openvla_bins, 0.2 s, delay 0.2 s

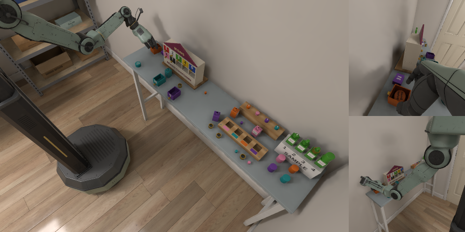R -145 -495 1460, 36 30 88, 56 69 -47, 38, tips 20 16 149, 20 95 150, 8 52 87, -14 48 78. Base. Camera 1008, -2 -55 -83

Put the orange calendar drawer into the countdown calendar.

128 128 128 128 127 128 84 128 128 128 128 128 128 128 128 128 128 128 129 128 128 128
